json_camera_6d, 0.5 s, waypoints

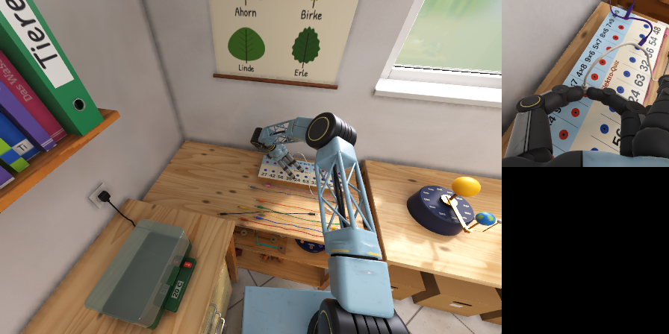R 238 -43 1218, 69 39 61, 22 69 -69, 4, tips 0 -15 159, 30 123 158, 0 12 161, -30 124 157. Base. Camera 933, 0 -70 -72
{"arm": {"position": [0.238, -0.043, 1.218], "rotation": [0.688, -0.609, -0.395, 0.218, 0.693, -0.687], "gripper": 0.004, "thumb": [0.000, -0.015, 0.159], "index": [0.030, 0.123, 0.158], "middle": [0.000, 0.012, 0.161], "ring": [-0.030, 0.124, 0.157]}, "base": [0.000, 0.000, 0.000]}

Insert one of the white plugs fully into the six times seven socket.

{"arm": {"position": [0.238, -0.037, 1.223], "rotation": [0.669, -0.626, -0.401, 0.209, 0.676, -0.707], "gripper": 0.000, "thumb": [0.000, 0.000, 0.149], "index": [0.030, 0.124, 0.157], "middle": [0.000, -0.012, 0.144], "ring": [-0.030, 0.124, 0.157]}, "base": [0.000, 0.000, 0.000]}
